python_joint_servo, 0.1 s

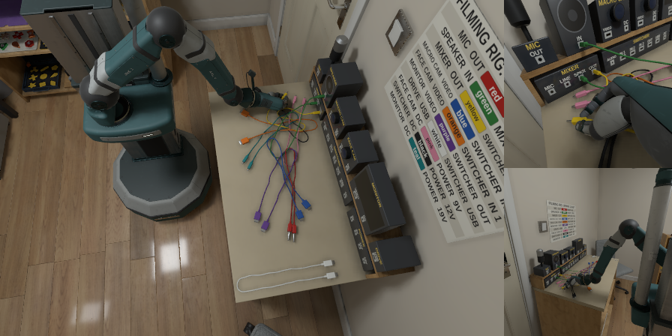R joints -89 44 115 -42 69, 29 638 12, -55 63 -55, 75 66 0, 0, tips 15 36 124, 18 55 125, 6 44 71. Torso joints 506. Base. Camera 708 355 996, -37 10 -92, 17 99 4
arm.servo_j([-1.561, 0.761, 2.002, -0.741, 1.197])
arm.gripper.move(0.000)
arm.move_thumb(0.015, 0.036, 0.124)
arm.move_index(0.018, 0.055, 0.125)
arm.move_middle(0.006, 0.044, 0.071)
torso.move(0.506)
base.move(0.000, 0.000, 0.000)

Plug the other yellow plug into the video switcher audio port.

arm.servo_j([-1.562, 0.762, 2.002, -0.742, 1.197])
arm.move_thumb(0.017, 0.054, 0.118)
arm.move_index(0.020, 0.038, 0.118)
arm.move_middle(0.006, 0.044, 0.069)
